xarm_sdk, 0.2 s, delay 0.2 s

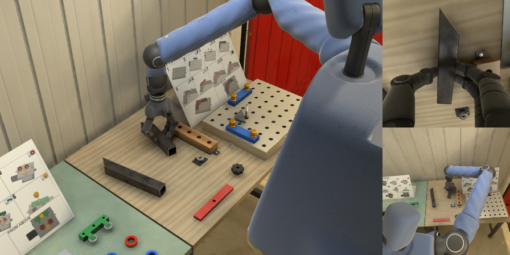R 810 -202 41, -1 0 -100, -27 -96 0, 34, tips 0 -28 176, 15 28 178, -15 28 177. Base. Camera -215 821 1238, 50 -60 -63, -76 -64 0
arm.set_servo_cartesian([809.6, -202.3, 41.2, -180.0, 0.3, -15.5])
arm.set_gripper_position(188)
arm.move_thumb(0.0, -28.2, 175.7)
arm.move_index(15.2, 28.0, 177.6)
arm.move_middle(-15.2, 27.9, 177.3)
base.move(0.0, 0.0, 0.0)

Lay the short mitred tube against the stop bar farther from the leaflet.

arm.set_servo_cartesian([782.4, -230.5, 101.4, -180.1, 0.0, -13.7])
arm.set_gripper_position(104)
arm.move_thumb(0.0, -0.8, 164.8)
arm.move_index(15.2, 6.0, 170.5)
arm.move_middle(-15.2, 6.9, 170.4)
